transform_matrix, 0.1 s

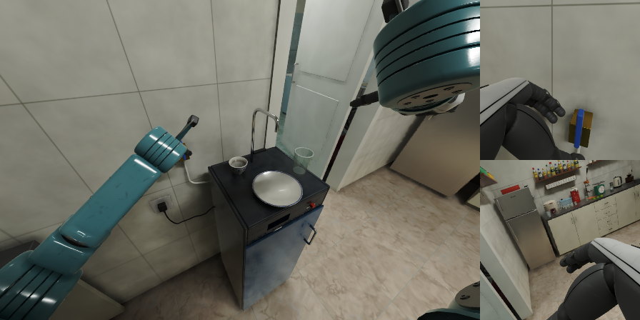R 353 -428 320, 72 -46 -51, -54 -84 0, 96, tips 15 -12 123, 21 106 124, 4 106 125. L 654 -22 139, 54 -45 -71, -72 -68 -12, 58, tips 15 -11 124, 21 -83 126, 4 -84 125. Camera 173 -34 417, 75 -31 -59, -39 -92 0
right matrix: 0.432 -0.541 0.722 0.353 -0.278 -0.841 -0.464 -0.428 0.858 0.000 -0.513 0.320; gripper: 0.096; thumb: 0.015 -0.012 0.123; index: 0.021 0.106 0.124; middle: 0.004 0.106 0.125
left matrix: 0.428 -0.722 0.544 0.654 -0.578 -0.681 -0.449 -0.022 0.694 -0.123 -0.709 0.139; gripper: 0.058; thumb: 0.015 -0.011 0.124; index: 0.021 -0.083 0.126; middle: 0.004 -0.084 0.125

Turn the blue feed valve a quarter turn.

right matrix: 0.432 -0.541 0.722 0.354 -0.278 -0.841 -0.465 -0.428 0.858 0.000 -0.513 0.319
left matrix: 0.426 -0.722 0.546 0.665 -0.578 -0.681 -0.450 -0.031 0.697 -0.124 -0.707 0.132; index: 0.021 -0.084 0.125
